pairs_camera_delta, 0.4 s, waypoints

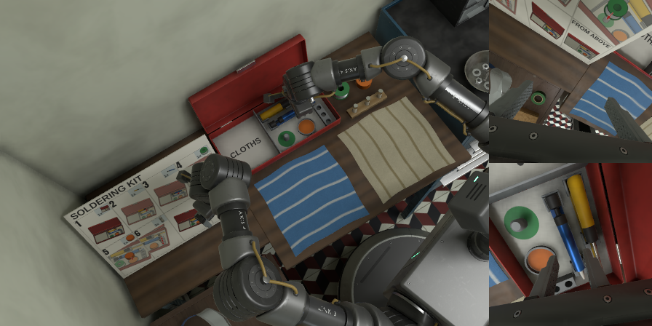R 157 -170 1495, 6 20 98, -40 -89 21, 38. L -55 110 1254, 13 32 94, 66 -73 16, 110. Base. Camera 1428, -13 -33 -94

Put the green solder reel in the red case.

R: position x=+86 y=-49 z=-3 rotation rx=-2.2 ry=+8.8 rz=+22.3 grip=+20 | L: position x=+0 y=-1 z=+0 rotation rx=+0.0 ry=-0.1 rz=+0.0 | base forward=+0 left=+0 turn_left=+0.0
